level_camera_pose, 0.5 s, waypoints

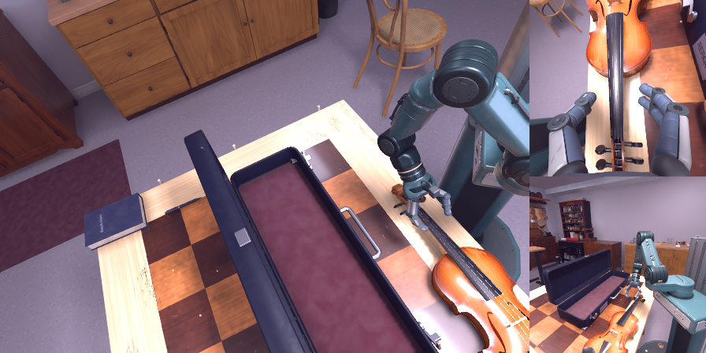R 284 811 387, 37 71 -59, -91 15 -39, 55, tips 0 -35 122, 10 34 123, -10 34 123. Camera 1694, -15 81 57, 98 18 0
R571703347537571441409515461055t500500500i500500500m500500500

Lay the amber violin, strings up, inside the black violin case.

R572703346538571440409518463055t500501500
